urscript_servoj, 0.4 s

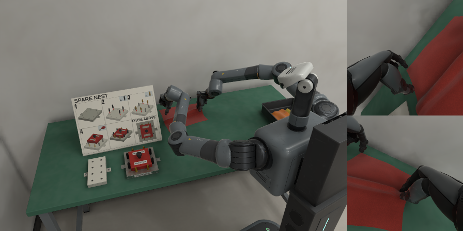R joints 102 34 -104 63 -95 47 -99, 710 11 855, 6 25 -97, 96 -29 -2, 0, tips 15 33 124, 23 47 124, 6 44 66, -13 42 58. L joints 63 39 -50 70 39 -59 23, 795 197 870, 19 22 -96, -95 29 -12, 35, tips 17 -11 124, 27 -81 125, 6 -44 75, -13 -40 67. Torso joints 520. Base. Camera -461 745 1778, 74 -35 -58, -47 -88 -6
servoj([1.7806, 0.6003, -1.8230, 1.1055, -1.6562, 0.8266, -1.7299]) # right
rq_move(255) # right
set_thumb([0.015, 0.033, 0.124]) # right
set_index([0.023, 0.047, 0.124]) # right
set_middle([0.006, 0.044, 0.066]) # right
set_ring([-0.013, 0.042, 0.058]) # right
servoj([1.0970, 0.6861, -0.8777, 1.2162, 0.6889, -1.0287, 0.3948]) # left
rq_move(161) # left
set_thumb([0.017, -0.011, 0.124]) # left
set_index([0.027, -0.081, 0.125]) # left
set_middle([0.006, -0.044, 0.075]) # left
set_ring([-0.013, -0.040, 0.067]) # left
set_torso([0.520])
set_base([0.000, 0.000, 0.0000])

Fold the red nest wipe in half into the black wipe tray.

servoj([1.7853, 0.6476, -1.8298, 1.1576, -1.6646, 0.8195, -1.7243]) # right
set_thumb([0.017, 0.044, 0.121]) # right
set_index([0.022, 0.041, 0.121]) # right
set_ring([-0.014, 0.042, 0.058]) # right
servoj([1.0879, 0.6949, -0.8519, 1.2694, 0.7270, -1.0800, 0.4110]) # left
rq_move(166) # left
set_thumb([0.017, -0.012, 0.124]) # left
set_index([0.027, -0.079, 0.125]) # left
set_base([0.000, 0.000, -0.0002])
